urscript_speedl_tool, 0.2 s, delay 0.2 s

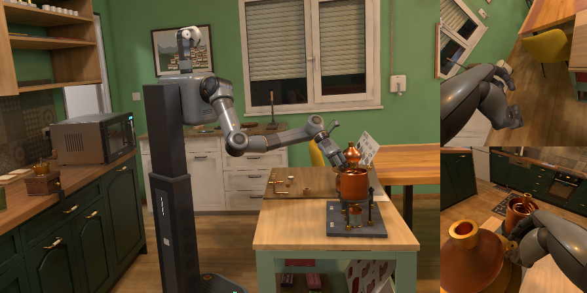R 476 458 1654, 42 91 -2, -6 0 -100, 18, tips 16 30 123, 25 65 125, 6 64 124, -13 41 58. L -42 296 2619, 0 100 0, -81 0 -59, 17, tips 17 -23 108, 26 -69 109, 6 -44 75, -13 -40 67. Base. Camera 1464, -2 20 98, 100 8 0

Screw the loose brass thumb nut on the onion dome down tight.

speedl(in_tool([-0.001, -0.002, 0.001, 0.01, 0.01, 0.02]), a=5) # right
rq_move(246) # right
set_thumb([0.003, 0.016, -0.003]) # right
set_index([-0.002, -0.011, 0.000]) # right
set_middle([0.000, -0.013, -0.003]) # right
set_ring([-0.001, -0.001, 0.008]) # right
speedl(in_tool([0.000, 0.000, 0.000, 0.00, 0.00, 0.00]), a=5) # left
rq_move(210) # left
set_thumb([0.000, 0.000, 0.000]) # left
set_index([0.000, 0.000, 0.000]) # left
set_middle([0.000, 0.000, 0.000]) # left
set_ring([0.000, 0.000, 0.000]) # left
set_base([0.000, 0.000, 0.00])
